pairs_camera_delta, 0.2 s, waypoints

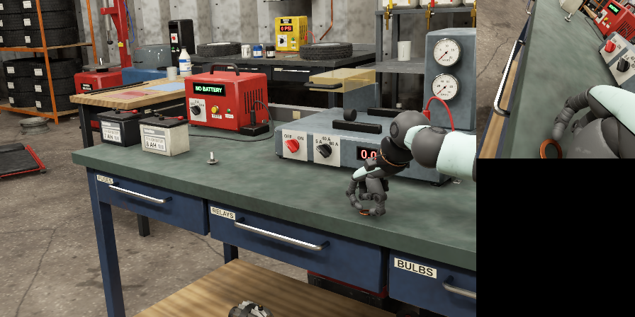R 283 120 1199, 6 96 28, -41 -23 88, 13, tips 16 26 109, 22 63 110, 5 44 65, -12 41 58, -27 38 54. Base. Camera 475, -6 -96 -28

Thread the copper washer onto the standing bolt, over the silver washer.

position x=-7 y=-20 z=+10 rotation rx=+0.0 ry=+0.0 rz=-0.1 grip=-13 thumb thumb_x=+0 thumb_y=+5 thumb_z=-2 index index_x=+0 index_y=-5 index_z=-2 middle middle_x=+0 middle_y=+1 middle_z=-2 ring ring_x=+0 ring_y=+0 ring_z=+0 little little_x=+0 little_y=+0 little_z=+0 | base forward=+0 left=+0 turn_left=+0.0
